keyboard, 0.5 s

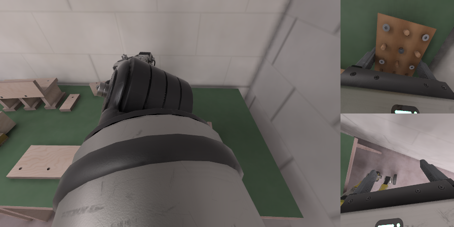R 336 240 -284, 33 93 19, 50 0 -86, 110. L -119 516 680, 0 100 0, 3 0 100, 90. Base. Head 80 45. Camera 543, 0 71 71, 100 0 0

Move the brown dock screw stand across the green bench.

L> d6 r28 e4 x10
